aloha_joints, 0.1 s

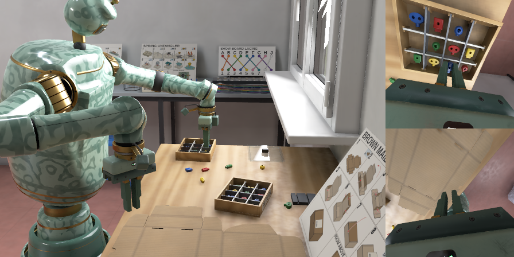R joints 123 95 -111 132 -127 112 46, 345 -402 128, 0 0 -100, -70 -71 0, 12. L joints 68 59 -65 109 109 -111 -102, 474 305 36, 0 0 -100, 8 100 0, 11. Torso joints 242. Base. Camera 569 -1267 574, -9 95 -29, 100 9 -1
[1.194, 1.026, -1.138, 1.906, 1.895, -1.937, -1.784, 0.10, 2.152, 1.658, -1.935, 2.307, -2.222, 1.947, 0.798, 0.11, 0.242, 0.000, 0.000, 0.000]

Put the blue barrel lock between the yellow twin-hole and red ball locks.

[1.168, 1.018, -1.137, 1.893, 1.858, -1.911, -1.804, 0.09, 2.152, 1.658, -1.935, 2.307, -2.222, 1.947, 0.798, 0.11, 0.242, 0.000, 0.000, 0.000]
